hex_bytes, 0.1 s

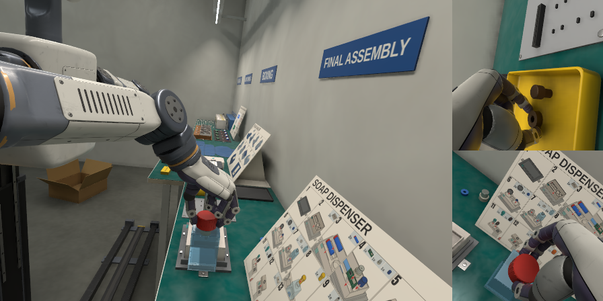R -6 245 468, -3 99 14, 98 0 20, 32, tips 15 22 124, 24 69 125, 6 70 125, -11 43 55, -22 42 50. L -25 428 1106, 31 90 30, -76 4 65, 12, tips 14 -28 124, 15 -64 127, 7 -45 62, -10 -42 56, -22 -42 51. Base. Camera 447, 3 22 97, 99 -12 0

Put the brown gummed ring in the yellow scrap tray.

800800800800800800D09800800800800800800800800800800800800800800800800800800800800800BCF80C8507FF80C78980080080D8418057FA8207FB817830800800800
